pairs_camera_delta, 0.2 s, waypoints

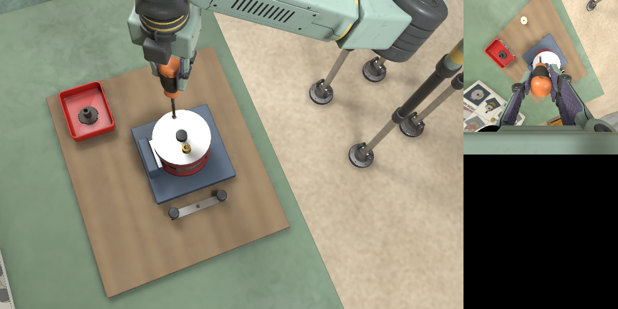R -95 -132 751, -7 32 95, 96 27 -2, 31. Base. Camera 1752, 7 -32 -95

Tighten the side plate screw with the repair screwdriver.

position x=+0 y=+1 z=+3 rotation rx=+0.0 ry=-0.1 rz=+0.0 grip=-31 | base forward=+0 left=+0 turn_left=+0.0
